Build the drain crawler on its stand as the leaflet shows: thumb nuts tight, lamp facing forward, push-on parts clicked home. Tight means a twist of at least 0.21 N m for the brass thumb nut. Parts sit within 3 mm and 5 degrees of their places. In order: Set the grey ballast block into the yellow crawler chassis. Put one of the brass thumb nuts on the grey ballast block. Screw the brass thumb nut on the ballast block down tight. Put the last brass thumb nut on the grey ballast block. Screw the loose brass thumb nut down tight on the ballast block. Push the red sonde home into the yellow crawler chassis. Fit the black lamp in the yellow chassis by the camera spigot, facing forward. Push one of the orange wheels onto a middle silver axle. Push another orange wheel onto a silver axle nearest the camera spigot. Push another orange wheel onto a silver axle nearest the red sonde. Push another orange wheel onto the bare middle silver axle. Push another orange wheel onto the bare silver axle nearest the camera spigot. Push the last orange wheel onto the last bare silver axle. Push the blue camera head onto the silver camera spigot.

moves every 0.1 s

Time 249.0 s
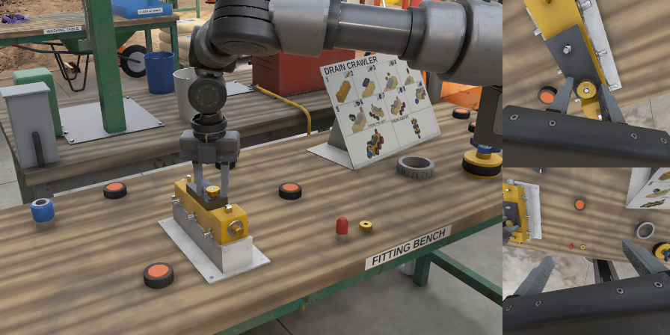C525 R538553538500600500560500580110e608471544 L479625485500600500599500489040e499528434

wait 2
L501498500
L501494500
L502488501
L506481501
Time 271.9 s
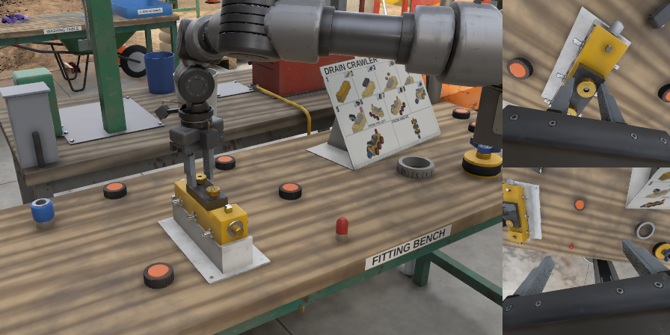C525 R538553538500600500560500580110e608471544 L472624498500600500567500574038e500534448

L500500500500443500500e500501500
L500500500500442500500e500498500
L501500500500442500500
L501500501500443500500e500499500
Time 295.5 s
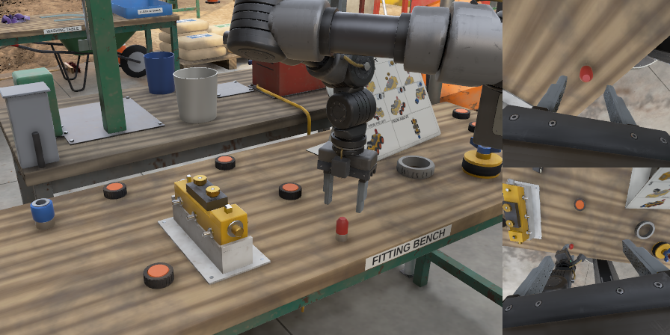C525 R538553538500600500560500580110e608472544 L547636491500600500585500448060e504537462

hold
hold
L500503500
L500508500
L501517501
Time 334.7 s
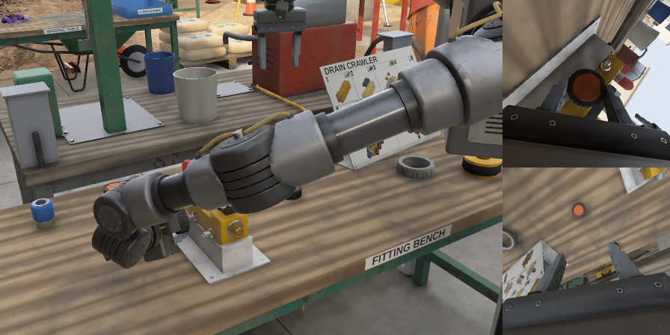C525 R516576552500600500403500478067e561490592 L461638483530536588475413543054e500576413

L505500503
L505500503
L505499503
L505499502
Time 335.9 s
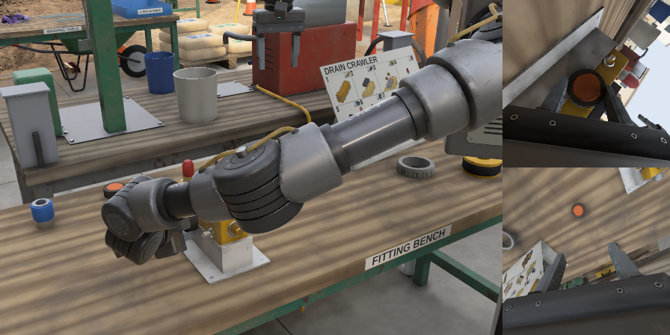C525 R515576551500600500403500477067e560490592 L465638485529536589475413543054e502579406

L511499507
L513499507
L514499508
L515499509
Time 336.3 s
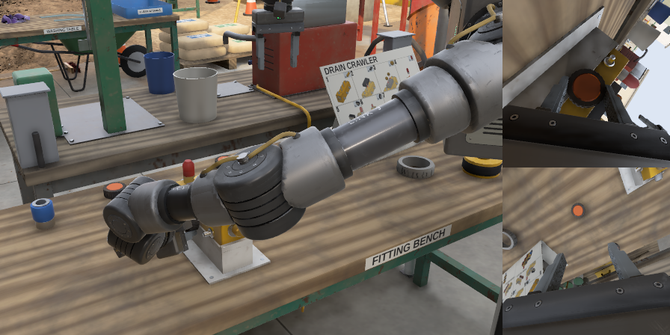C525 R515577551500600500403500477067e560490592 L465638485528536589475413543054e503580403

L517499511
L519499512
L504497502500500500500
hold
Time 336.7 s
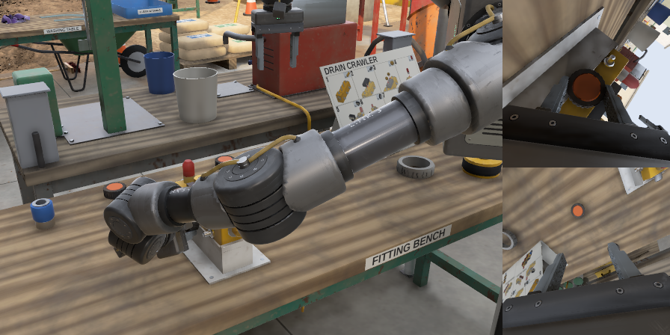C525 R515577551500600500403500478067e560490592 L465638485528536589475413543054e503580402

hold
hold
R501499498 L504497502
hold
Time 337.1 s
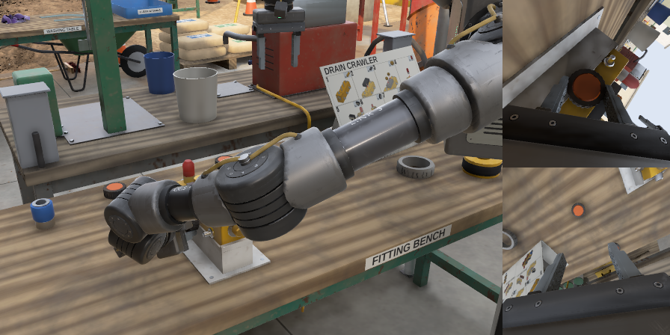C525 R515576551500600500403500478067e561490592 L465638485528536589475413543054e503580403

hold
L503497500500500500500
L500497499
L499497498
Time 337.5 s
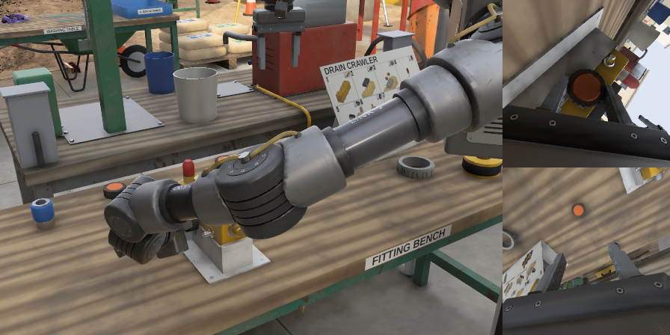C525 R515576551500600500403500478067e561490592 L465638485528536589475413543054e503580403

hold
hold
hold
L501499499
hold
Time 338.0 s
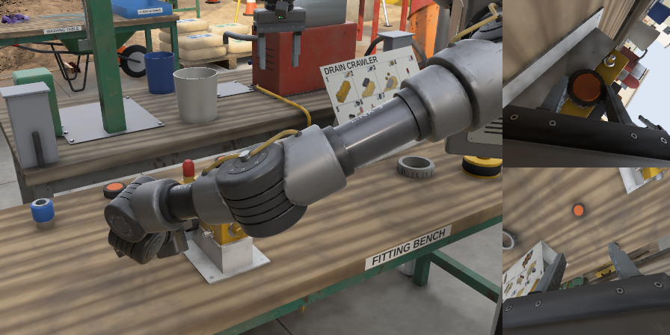C525 R516576551500600500403500478067e561490592 L465638485528536589475413543054e502580404

L500499499500500500500
hold
L500499499500500500510
L500499499500500500509
hold
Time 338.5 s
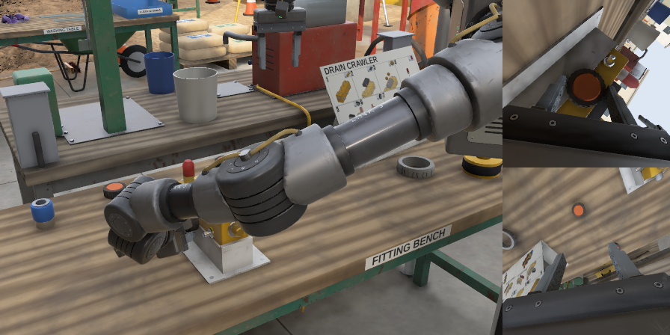C525 R516576551500600500403500478067e560490592 L465638485528536589475413543063e502579404

hold
hold
R500500501 L497500499
L492498496
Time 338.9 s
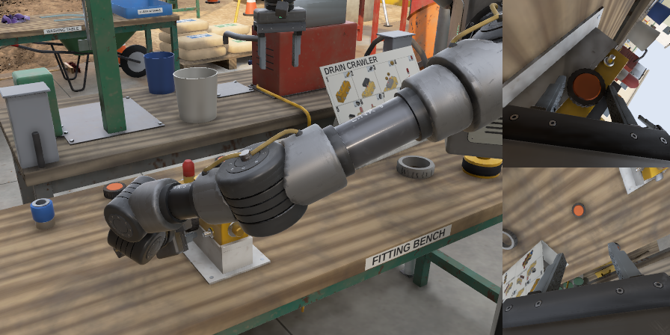C525 R516576551500600500403500477067e560490592 L465638485528536589475413543063e502579404

L486495493500500502500
L481493491500501505525
L478486490501502509500
L477478491501503513500
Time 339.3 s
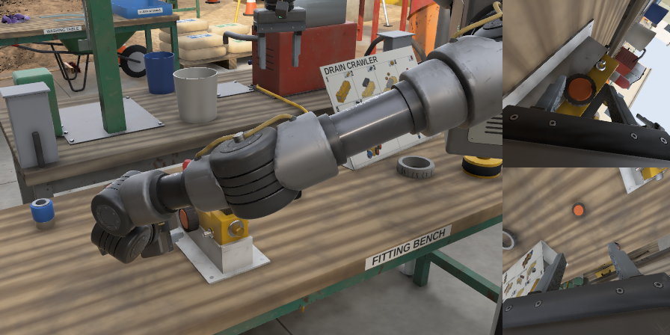C525 R516576552500600500403500478067e561490592 L458635482527538589482412543066e500574408

L482469496501504518500
L491462503502505521500
L503456512502506524500
L513453520501506527500
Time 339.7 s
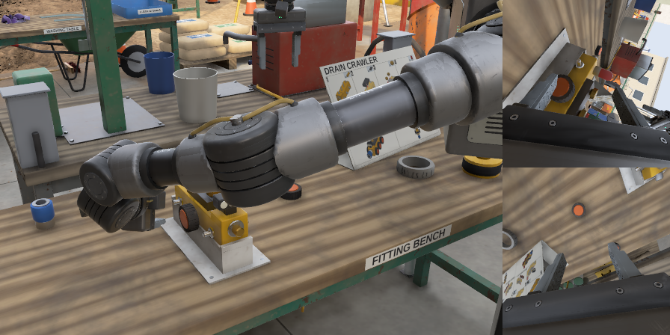C525 R516576552500600500403500478067e561490592 L453623482522542588505409542088e499566399

L523454528500506530500
R500500500 L531460534500507531500
L537471537499507529500
L539481538497506528500
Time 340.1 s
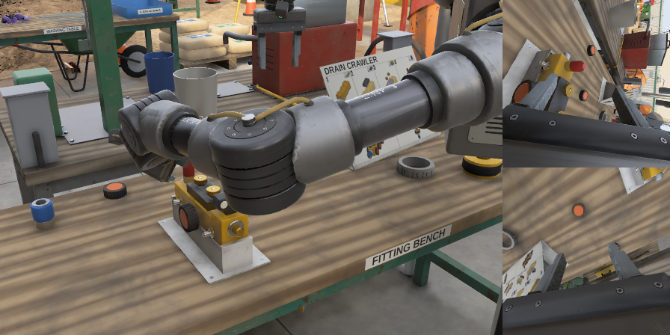C525 R516576551500600500403500478067e560490592 L465605495509550586549423540088e501562389

L542490540496506528500
L545497541494506528500
L545505540492506528500
L544510538491505527500
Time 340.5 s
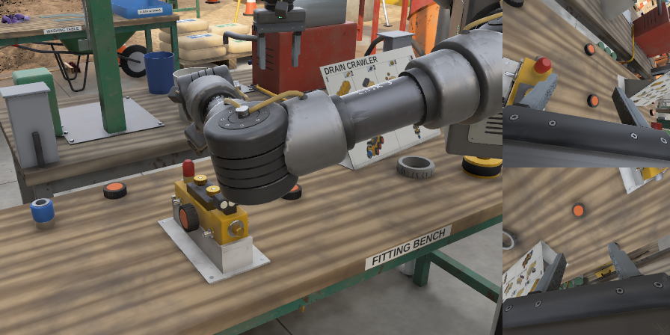C525 R516576551500600500403500478067e560490592 L482603512495559581578452540088e499561395

L543516537490504526500
L544521536489504524500
L544525535489502520500
L544528535491500515500
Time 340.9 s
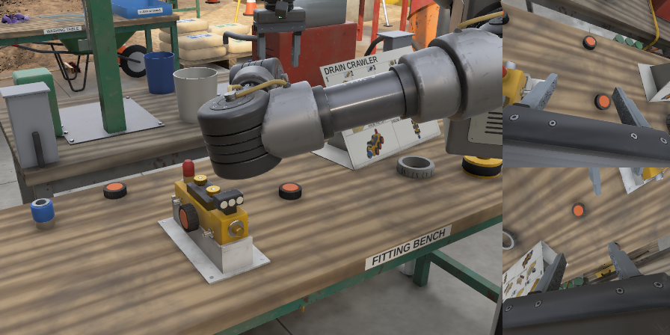C525 R516576551500600500403500478067e560490592 L500612526478566572591486540088e495564416

L542531533493498509500e506513566
L540534530495496505500
L535539525496495503500
L531543521497496501500
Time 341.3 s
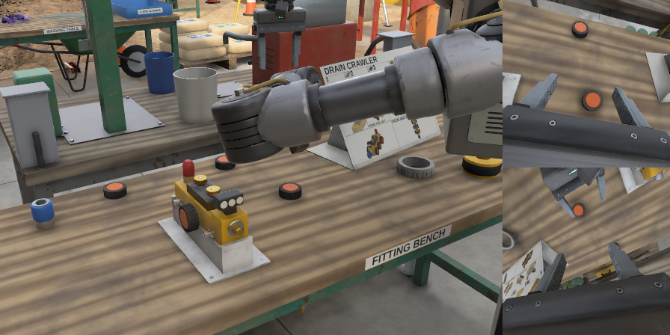C525 R516576552500600500403500478067e560490592 L516625539469569566590498544088e499571440

L522541514497497500500
L514534509498497500500
L507524504
L503516501
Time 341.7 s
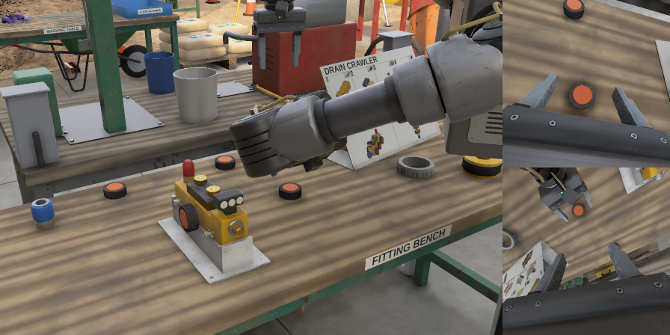C525 R516576551500600500403499478067e560490592 L523639544466571562588500548088e505581448

L500508499
hold
hold
L500500500
hold
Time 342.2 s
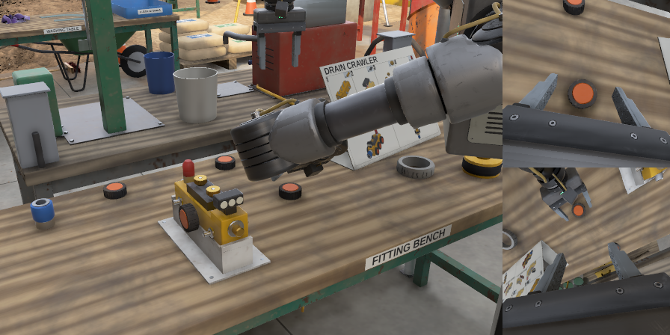C525 R516576551500600500403499478067e560490592 L522642544466571562588500548088e505582447

L500502500
L500506500
L501512500
L501519501
